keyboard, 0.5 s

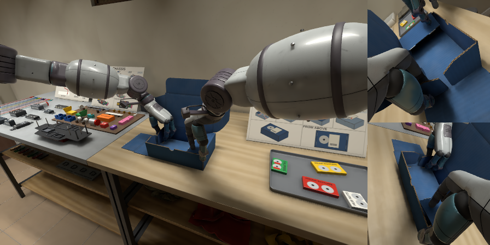R 33 346 495, 3 100 -6, -37 7 93, 34, tips 21 21 153, 21 98 155, 8 54 92. L -107 406 697, 4 100 6, -90 2 43, 0, tips 19 -47 152, 28 -64 153, 6 -65 153. Base. Camera 1279, -2 43 90, 100 4 0

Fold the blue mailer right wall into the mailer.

R> d9 r2 w3 k5 q15 l2 z10 thumb 0 -5 0 index 0 4 0
